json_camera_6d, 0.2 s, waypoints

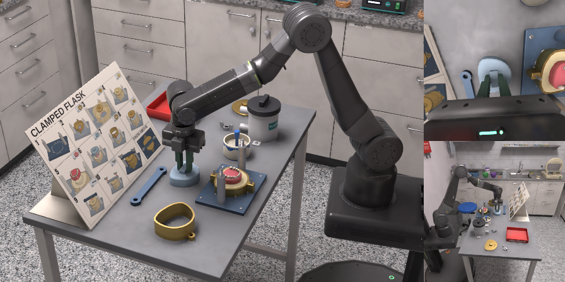R -76 72 1746, 1 84 55, 92 21 -34, 17. Camera 1063, -1 -83 -55
{"arm": {"position": [-0.076, 0.072, 1.746], "rotation": [0.398, -0.508, 0.763, 0.917, 0.210, -0.339], "gripper": 0.017}}

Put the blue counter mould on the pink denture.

{"arm": {"position": [-0.076, 0.054, 1.733], "rotation": [0.398, -0.508, 0.764, 0.917, 0.210, -0.338], "gripper": 0.000}}
